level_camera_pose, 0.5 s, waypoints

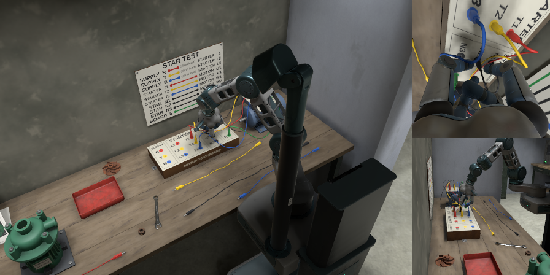R -51 1122 1317, 1 92 39, -13 -38 91, 0, tips 0 -35 158, 20 0 157, 0 -24 98, -20 0 158. Base. Camera 2006, -4 67 74, 100 7 0
R487780579501592539487462591000t500500500i500500500m500500500r500500500 B500500500

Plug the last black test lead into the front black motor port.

R492763577501595533453472583000i499500499
